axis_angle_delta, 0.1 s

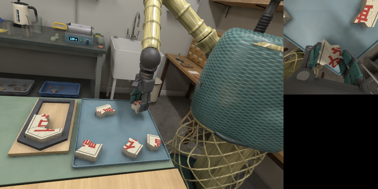R 484 121 890, 0 0 -100, 69 -73 0, 62. Camera 506 764 1306, -3 -87 -49, -98 -8 21

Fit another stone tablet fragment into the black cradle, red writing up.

position: 3.4 1.3 1.9; rotation: 0.00 0.00 -1.00 10.5; gripper: 4.9
